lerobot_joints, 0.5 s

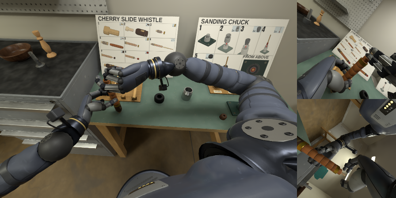R joints 47 60 -46 133 120 -25 -132, 434 -40 1089, 73 68 0, -68 73 -6, 25, tips 15 26 124, 24 67 125, 7 67 125, -10 40 66, -22 39 60. L joints 48 45 -73 135 -3 -43 143, 440 -38 978, 12 -96 -25, -99 -12 -1, 20, tips 14 -30 124, 24 -65 125, 6 -65 125, -10 -43 56, -22 -42 51. Torso joints 631. Base. Camera 117 -34 1336, 55 -28 -79, -45 -89 0
{"right_j1.pos": 47.4, "right_j2.pos": 60.1, "right_j3.pos": -45.7, "right_j4.pos": 133.1, "right_j5.pos": 120.1, "right_j6.pos": -25.4, "right_j7.pos": -131.5, "right_grip.pos": 26, "right_thumb_x.pos": 15.0, "right_thumb_y.pos": 26.5, "right_thumb_z.pos": 124.2, "right_index_x.pos": 24.2, "right_index_y.pos": 66.6, "right_index_z.pos": 125.3, "right_middle_x.pos": 6.7, "right_middle_y.pos": 67.0, "right_middle_z.pos": 125.5, "right_ring_x.pos": -9.8, "right_ring_y.pos": 40.1, "right_ring_z.pos": 66.1, "right_little_x.pos": -21.6, "right_little_y.pos": 38.8, "right_little_z.pos": 59.6, "left_j1.pos": 48.1, "left_j2.pos": 44.7, "left_j3.pos": -73.5, "left_j4.pos": 134.6, "left_j5.pos": -3.1, "left_j6.pos": -42.7, "left_j7.pos": 143.2, "left_grip.pos": 21, "left_thumb_x.pos": 14.4, "left_thumb_y.pos": -29.5, "left_thumb_z.pos": 123.7, "left_index_x.pos": 23.6, "left_index_y.pos": -64.5, "left_index_z.pos": 124.6, "left_middle_x.pos": 6.2, "left_middle_y.pos": -64.7, "left_middle_z.pos": 125.3, "left_ring_x.pos": -9.9, "left_ring_y.pos": -43.1, "left_ring_z.pos": 56.2, "left_little_x.pos": -21.8, "left_little_y.pos": -41.6, "left_little_z.pos": 51.2, "t1.pos": 631.4, "forward.pos": 0.0, "left.pos": 0.0, "turn_left.pos": 0.0}

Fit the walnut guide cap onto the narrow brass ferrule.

{"right_j1.pos": 50.6, "right_j2.pos": 65.7, "right_j3.pos": -40.3, "right_j4.pos": 133.9, "right_j5.pos": 126.5, "right_j6.pos": -33.2, "right_j7.pos": -126.8, "right_grip.pos": 48, "right_thumb_x.pos": 15.0, "right_thumb_y.pos": 16.5, "right_thumb_z.pos": 124.2, "right_index_x.pos": 23.2, "right_index_y.pos": 77.6, "right_index_z.pos": 125.3, "right_middle_x.pos": 6.7, "right_middle_y.pos": 77.0, "right_middle_z.pos": 125.5, "right_ring_x.pos": -9.9, "right_ring_y.pos": 40.1, "right_ring_z.pos": 65.8, "right_little_x.pos": -21.4, "right_little_y.pos": 38.9, "right_little_z.pos": 59.9, "left_j1.pos": 48.1, "left_j2.pos": 44.6, "left_j3.pos": -73.5, "left_j4.pos": 134.6, "left_j5.pos": -3.0, "left_j6.pos": -42.8, "left_j7.pos": 143.2, "left_grip.pos": 5, "left_thumb_x.pos": 14.6, "left_thumb_y.pos": -38.3, "left_thumb_z.pos": 121.2, "left_index_x.pos": 23.2, "left_index_y.pos": -61.3, "left_index_z.pos": 123.7, "left_middle_x.pos": 6.5, "left_middle_y.pos": -60.0, "left_middle_z.pos": 123.6, "left_ring_x.pos": -10.0, "left_ring_y.pos": -43.3, "left_ring_z.pos": 56.1, "left_little_x.pos": -21.1, "left_little_y.pos": -40.8, "left_little_z.pos": 51.9, "t1.pos": 631.3, "forward.pos": 0.0, "left.pos": 0.0, "turn_left.pos": 0.0}
